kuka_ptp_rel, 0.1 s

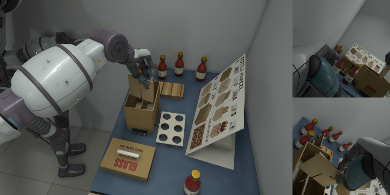R joints 63 78 -47 118 80 -54 -19, 627 -372 272, 27 -15 -95, 62 78 5, 0, tips 22 47 153, 30 66 154, 6 66 154. L joints -19 5 0 138 66 -38 11, 406 46 144, 29 -91 -28, -94 -23 -24, 119, tips 21 13 152, 30 -130 154, 6 -130 154. Torso joints 540. Camera 528 -943 776, 11 69 -72, 98 -20 -3

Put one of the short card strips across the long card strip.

R: PTP_REL {A1 1.15, A2 -0.13, A3 -1.77, A4 -1.10, A5 3.58, A6 0.49, A7 -6.26}
